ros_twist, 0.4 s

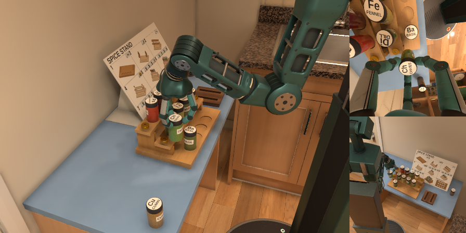R 408 -47 173, 1 0 -100, -45 89 0, 36, tips 0 -26 152, 23 13 152, -23 13 152. Base. Camera 382 666 680, 3 -82 -57, -100 -2 -3

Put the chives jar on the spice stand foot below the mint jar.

twist: {linear: {x: -0.135, y: -0.178, z: 0.024}, angular: {x: 0.00, y: 0.01, z: -0.37}}
gripper: {position: 0.021}
thumb: {thumb_x: 0.000, thumb_y: 0.000, thumb_z: 0.000}
index: {index_x: 0.000, index_y: 0.000, index_z: 0.000}
middle: {middle_x: 0.000, middle_y: 0.000, middle_z: 0.000}
cmd_vel: {linear: {x: 0.000, y: 0.000}, angular: {z: 0.000}}
